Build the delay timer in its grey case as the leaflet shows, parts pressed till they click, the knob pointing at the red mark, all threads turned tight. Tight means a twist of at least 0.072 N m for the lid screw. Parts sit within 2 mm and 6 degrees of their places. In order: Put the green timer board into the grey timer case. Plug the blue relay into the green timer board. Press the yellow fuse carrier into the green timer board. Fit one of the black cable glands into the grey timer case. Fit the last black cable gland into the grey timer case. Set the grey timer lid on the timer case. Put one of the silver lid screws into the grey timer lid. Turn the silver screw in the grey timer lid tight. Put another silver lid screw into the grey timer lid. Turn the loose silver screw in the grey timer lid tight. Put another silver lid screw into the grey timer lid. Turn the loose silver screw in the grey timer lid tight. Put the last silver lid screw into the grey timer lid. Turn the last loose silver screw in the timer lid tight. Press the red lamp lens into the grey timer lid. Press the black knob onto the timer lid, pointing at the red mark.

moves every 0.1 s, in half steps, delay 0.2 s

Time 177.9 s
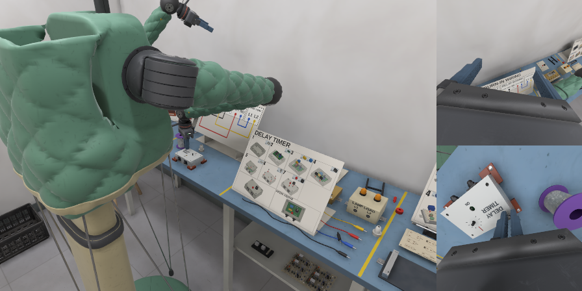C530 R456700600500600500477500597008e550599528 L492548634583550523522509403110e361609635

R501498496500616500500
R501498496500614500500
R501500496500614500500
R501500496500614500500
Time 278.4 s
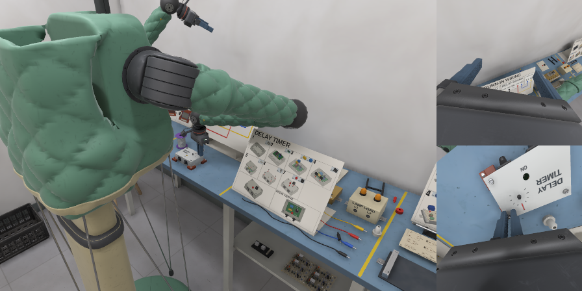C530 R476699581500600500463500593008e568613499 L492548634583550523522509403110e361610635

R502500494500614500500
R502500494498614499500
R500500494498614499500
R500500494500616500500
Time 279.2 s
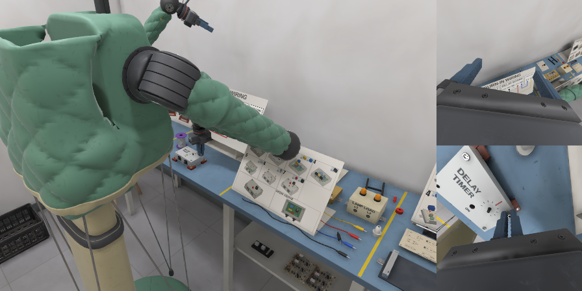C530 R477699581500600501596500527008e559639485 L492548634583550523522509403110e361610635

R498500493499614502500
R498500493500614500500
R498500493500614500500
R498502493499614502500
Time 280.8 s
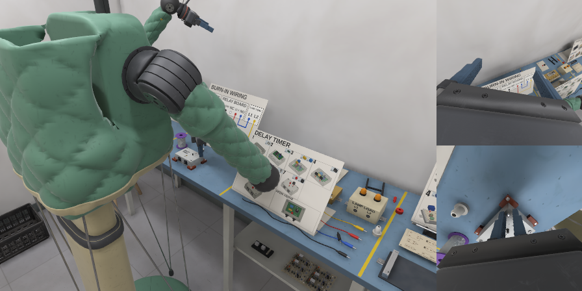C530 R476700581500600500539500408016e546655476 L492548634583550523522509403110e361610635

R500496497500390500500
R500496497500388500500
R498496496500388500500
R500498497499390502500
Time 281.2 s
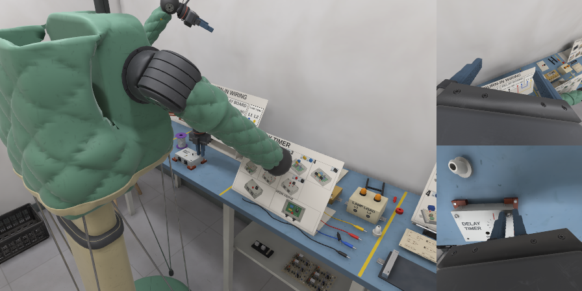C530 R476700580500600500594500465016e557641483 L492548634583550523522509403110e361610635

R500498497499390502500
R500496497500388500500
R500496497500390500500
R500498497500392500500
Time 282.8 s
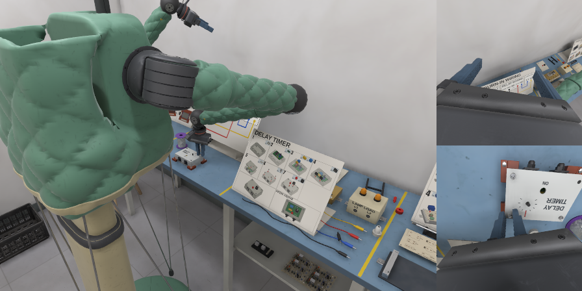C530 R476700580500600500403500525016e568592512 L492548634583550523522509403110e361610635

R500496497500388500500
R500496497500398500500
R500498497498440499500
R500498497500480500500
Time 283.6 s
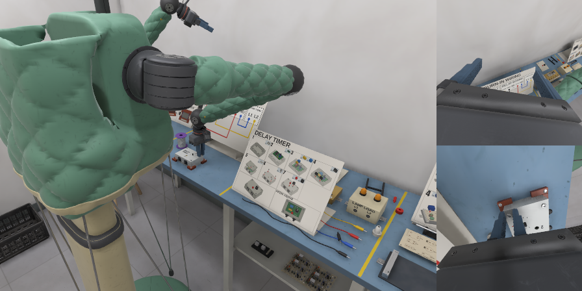C530 R476700580500600500426500433016e566581519 L492548634583550523522509403110e361609635

hold
hold
hold
hold
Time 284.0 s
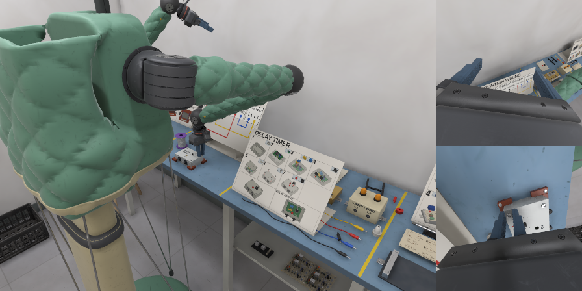C530 R476700581500600500426500433008e566580519 L492548634583550523522509403110e361610635

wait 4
R500498497500508500500
R500498497500546500500
R500498497500588500500
R501498496502610501500
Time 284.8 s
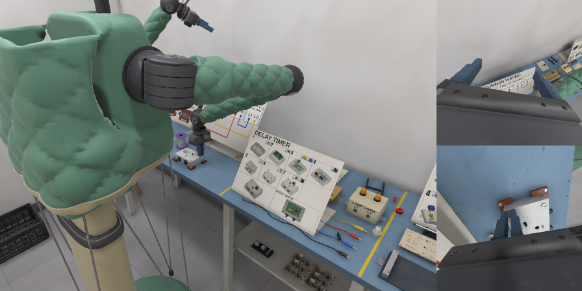C530 R476700581500600500422500438008e566582518 L492548634583550523522509403110e361609635

R500498497502614501500
R500498497500616500500
R500498497500616500500
R501498496500614500500
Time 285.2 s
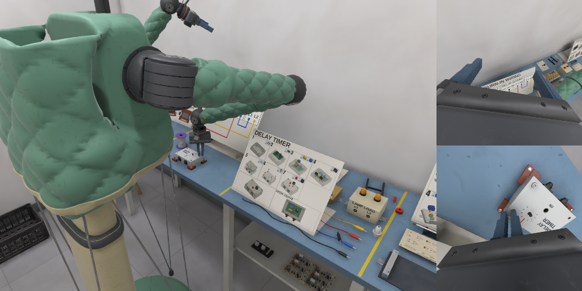C530 R476700581500600500401500512008e568593512 L492548634583550523522509403110e361610635

R501498496500614500500
R501498496500616500500
R501498496501616498500
R501498496500616500500
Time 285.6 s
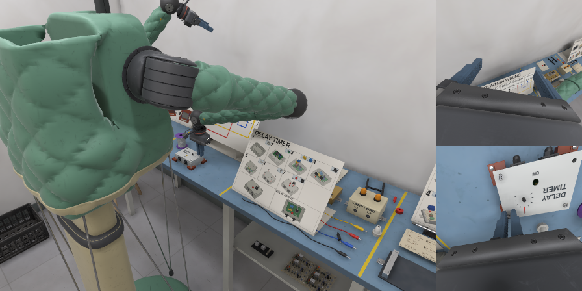C530 R476700581500600500442500581008e569605504 L492548634583550523522509403110e361610635

R501498496500616500500
R502498494500614500500
R502498494500616500500
R502498494498616499500
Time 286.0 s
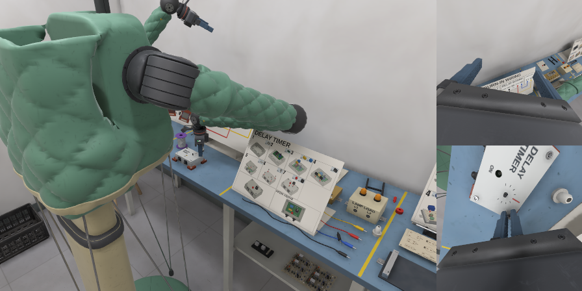C530 R476700581500600500521500598008e567617497 L492548634583550523522509403110e361609635

R502498494498616499500
R502498494498614499500
R501500493498614499500
R501500493498616499500
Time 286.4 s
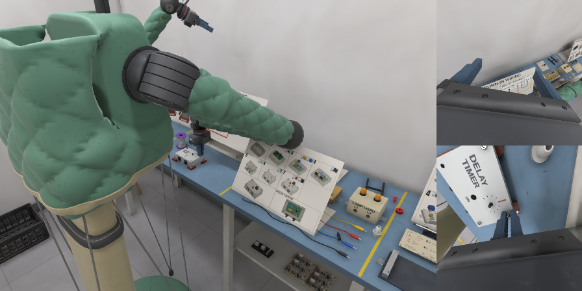C530 R476700581500600501587500550008e563630489 L492548634583550523522509403110e361610635

R500500494498616499500
R500500494500616500500
R500500494499614502500
R500500494499616502500
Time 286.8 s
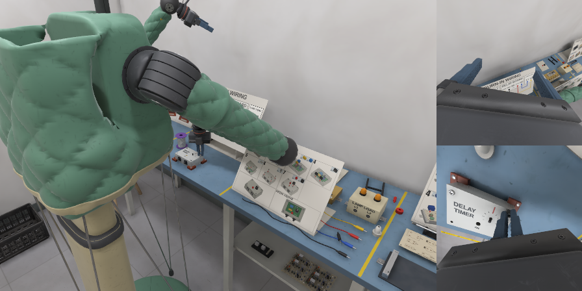C530 R476700581500600501595500469008e556644482 L492548634583550523522509403110e361610635

R500500494498614499500
R500498494498614499500e432568472
R500500494500616500500
R500500494500616500500
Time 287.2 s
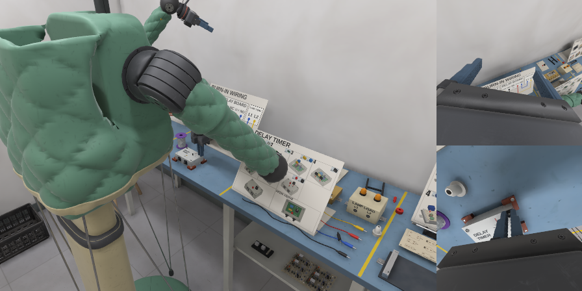C530 R476700581500600501541500409008e544657475 L492548634583550523522509403110e361610635

R500500494500600500510
R500500494498522499508
R500500494498436499500
R501498498498392499500
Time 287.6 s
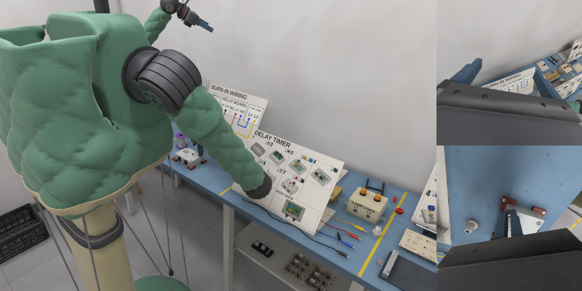C530 R477700581500600501469501405016e533667469 L492548634583550523522509403110e361610635

R503498500500386500500
R503498500500384500500
R500498497500382500500
R500498497500384500500
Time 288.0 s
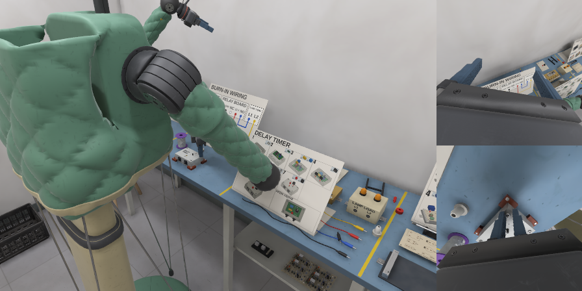C530 R476700580500600500541500409016e547654476 L492548634583550523522509403110e361610635

R498498496500382500500
R498498496500384500500
R500498497500384500500
R500498497498384499500
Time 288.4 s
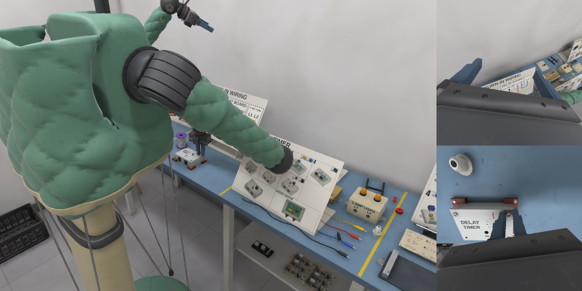C530 R477700581500600501595500470016e558640484 L492548634583550523522509403110e361610635

R500498497498384499500
R500498497499384502500
R501498496499386502500
R501498496500386500500
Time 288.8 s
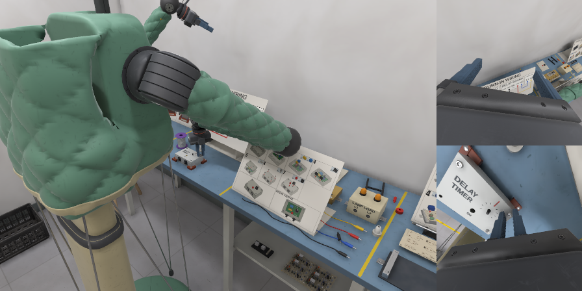C530 R476700581500600500586500551016e564626492 L492548634583550523522509403110e361610635

R500498497500386500500
R501498498500386500500
R501498498500384500500
R501498498500386500500
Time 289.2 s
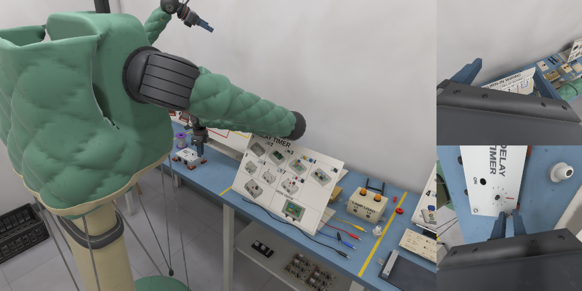C530 R476700580500600500520500598016e568613499 L492548634583550523522509403110e361610635

R501498498500386500500
R501498498501386498500
R500498497501384498500
R500498497500384500500
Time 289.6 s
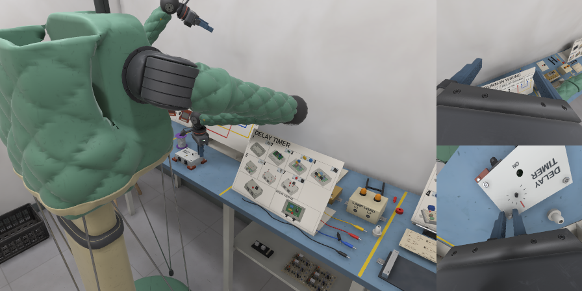C530 R476700580500600500441500581016e569601507 L492548634583550523522509403110e361610635

R501498498498384499500
R501498498498388499500
R500498497500384500500
R498498496500384500500
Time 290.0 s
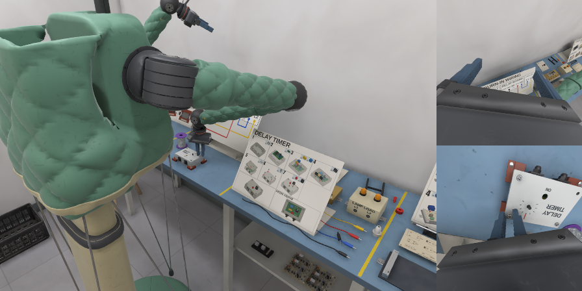C530 R477700581500600500400500510016e568589514 L492548634583550523522509403110e361610635

R500498494500394500500
R501498496500432500484
hold
hold
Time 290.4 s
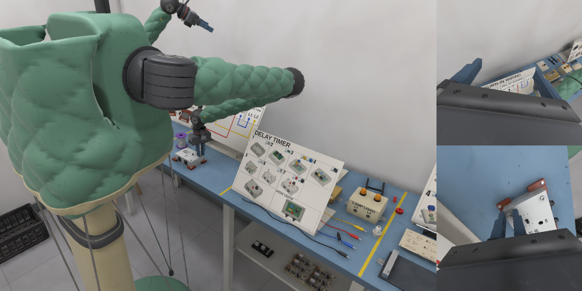C530 R476700581500600500423500437016e566580519 L492548634583550523522509403110e361610635

hold
hold
hold
hold
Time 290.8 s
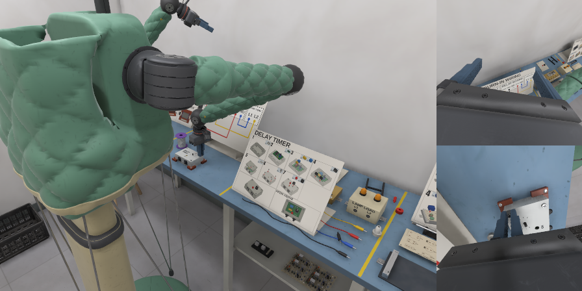C530 R477700581500600500425500433008e566580519 L492548634583550523522509403110e361610635

hold
R498498496500546500500
R498498496500592500500
R500498497500612500500
R500498497500614500500
R500498497500616500500
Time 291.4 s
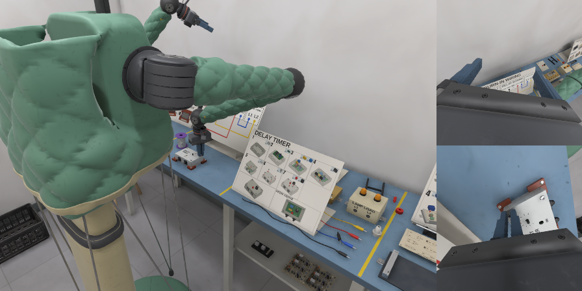C530 R476700580500600500405500470008e568587515 L492548634583550523522509403110e361610635

R500498497500616500500
R500498497500616500500
R503498497501616498500
R503498497501614498500
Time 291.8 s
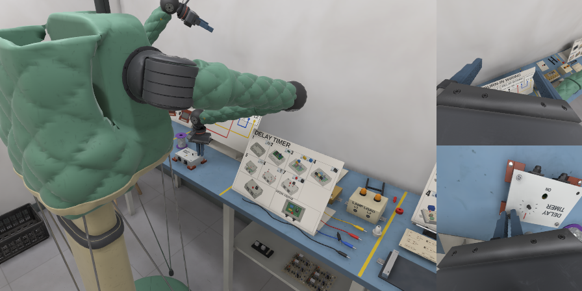C530 R476700581500600500414500551008e569598508 L492548634583550523522509403110e361610635

R501498496500616500500
R501498496500616500500
R502498494500614500500
R502498494500614500500
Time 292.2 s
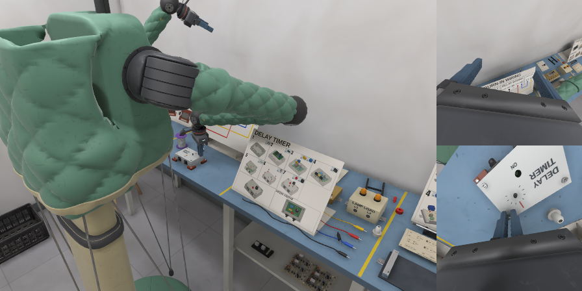C530 R476700581500600500480500598008e568610501 L492548634583550523522509403110e361610635

R502498494498614499500
R502498494498614499500
R502498494498618499500
R502498494498616499500
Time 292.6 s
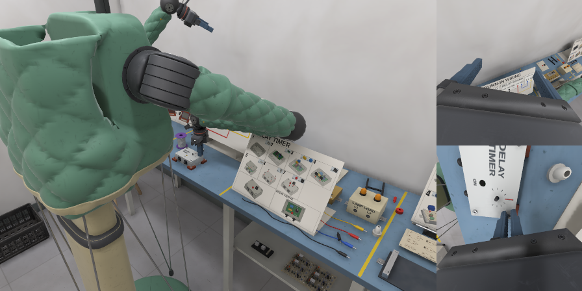C530 R476700581500600501559500581008e566623494 L492548634583550523522509403110e361609635

R501500493498616499500
R501500493498616499500
R501500493500616500500
R501500493499616502500
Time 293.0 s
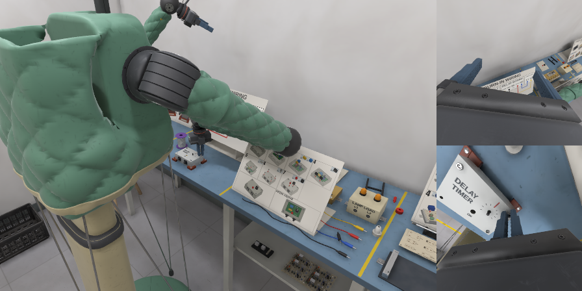C530 R476700581500600501599500510008e560636486 L492548634583550523522509403110e361610635

R501500493499616502500
R500500494497614500500
R500500494498616499500
R500500494498616499500
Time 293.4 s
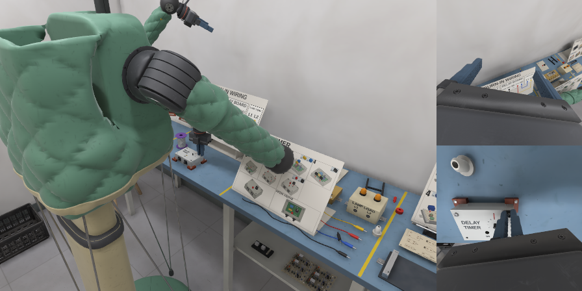C530 R477700581500600501574501433008e551650478 L492548634583550523522509403110e361610635

R500500494499612502500
R500500494499614502500
R500500494500602500510
R500498494498524499508
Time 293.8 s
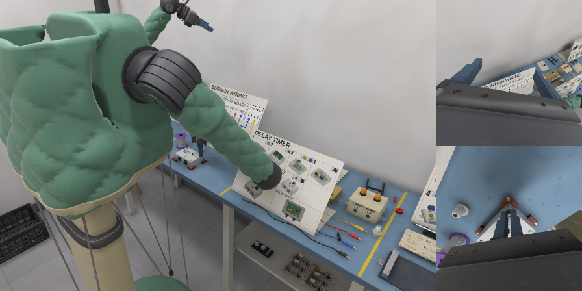C530 R477700581500600500500500400008e538663471 L492548634583550523522509403110e361610635

R498498496498438499500
R500498500500394500500
R501498498500384500500
R501498498500386500500
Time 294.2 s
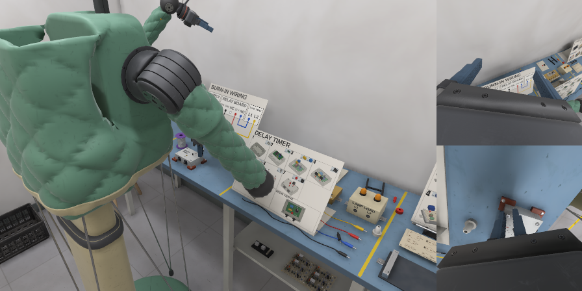C530 R476700580500600500501500400016e542659474 L492547633583550523522509403110e361610635

R500498497500384500500
R498498496500382500500
R498498496499382502500e541440538
R498498496499384502500
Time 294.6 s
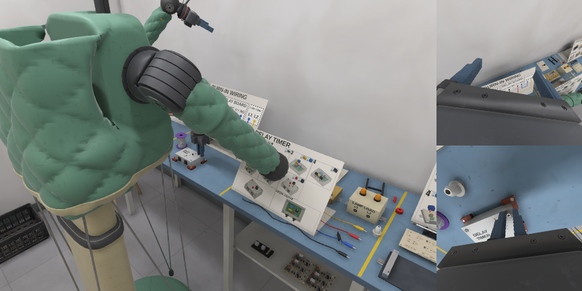C530 R477700581500600500574500433016e554646481 L492548634583550523522509403110e361610635

R498498496500386500500
R501498496500384500500
R503498497500386500500
R501498498500388500500
